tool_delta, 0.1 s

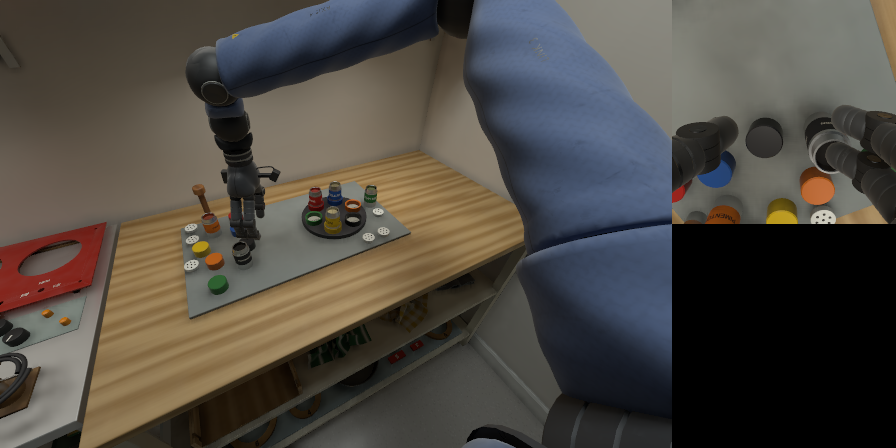R -216 448 546, 0 100 0, -5 0 -100, 67, tips 0 -46 176, 15 44 178, -15 44 178. Base. Camera 1433, 0 64 77, 100 0 0

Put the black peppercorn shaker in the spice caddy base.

R473532504499499500501t500500500i500500500m500500500 B500500500
